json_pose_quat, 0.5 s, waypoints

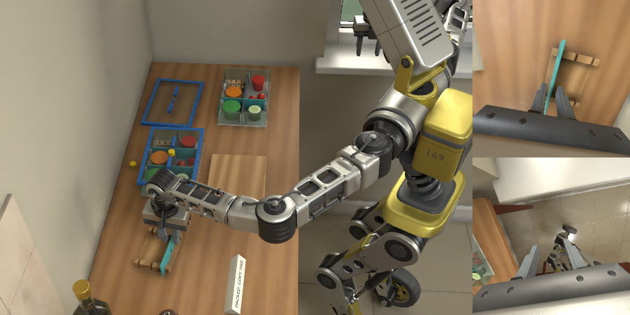R 294 -312 171, 0 0 -100, -84 -55 0, 48. L 428 550 55, 0 0 -100, 94 35 0, 20. Base. Camera -247 1202 1305, 40 -57 -72, -83 -56 -2
{"right": {"position": [0.294, -0.312, 0.171], "rotation": [0.002, 0.879, -0.477, 0.001], "gripper": 0.048}, "left": {"position": [0.428, 0.550, 0.055], "rotation": [0.002, -0.570, -0.821, 0.000], "gripper": 0.020}, "base": [0.000, 0.000, 0.000]}

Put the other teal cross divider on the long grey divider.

{"left": {"position": [0.428, 0.549, 0.050], "rotation": [0.001, -0.570, -0.821, 0.000], "gripper": 0.000}}
